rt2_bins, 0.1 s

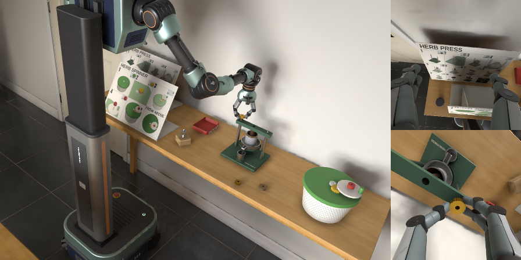R 453 -479 981, 0 1 -100, -59 81 1, 20, tips 0 -18 145, 12 20 147, -12 19 146. L 441 260 1162, 50 2 -87, 5 -100 0, 126, tips 0 75 145, 12 -74 147, -12 -74 147. Base. Camera -927 -1119 1862, 69 46 -55, 60 -79 10

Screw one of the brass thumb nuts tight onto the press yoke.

0 128 128 128 128 129 128 244 128 128 128 128 128 128 128 128 128 128 128 128 128 128 128 0 128 128 128 128 128 128 128 128 128 128 128 128
